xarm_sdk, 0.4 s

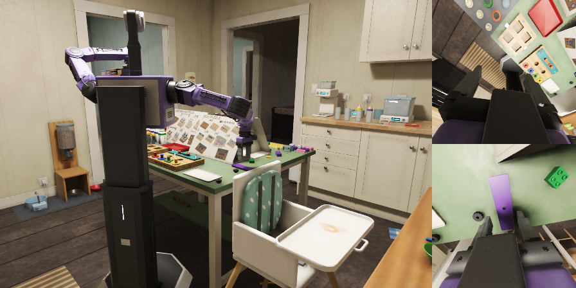R 297 -518 72, 0 0 -100, 80 -60 0, 56. L 475 252 461, 0 0 -100, 0 -100 0, 94. Base. Camera -1243 -643 504, 96 18 -22, 19 -98 0
right.set_servo_cartesian([296.7, -517.5, 72.2, 179.9, 0.0, 52.8])
right.set_gripper_position(503)
left.set_servo_cartesian([474.5, 252.2, 460.7, 180.0, -0.1, 0.0])
left.set_gripper_position(850)
base.move(0.0, 0.0, 0.0)

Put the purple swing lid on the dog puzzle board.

right.set_servo_cartesian([299.4, -516.7, 22.1, 179.9, 0.0, 52.4])
left.set_servo_cartesian([474.7, 252.3, 460.6, 180.0, -0.1, 0.0])
base.move(0.2, 0.0, 0.0)
